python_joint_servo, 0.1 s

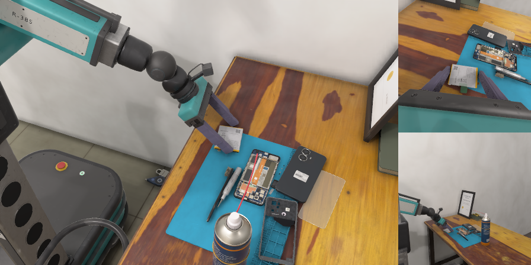R joints 79 66 17 -3 -25 3, 176 -656 20, 11 -65 -75, -99 -17 0, 90. Torso joints 669. Camera -538 -852 815, 63 25 -73, 37 -93 0
arm.servo_j([1.374, 1.155, 0.017, -0.045, -0.436, 0.056])
arm.gripper.move(0.090)
torso.move(0.669)

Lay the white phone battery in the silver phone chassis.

arm.gripper.move(0.083)
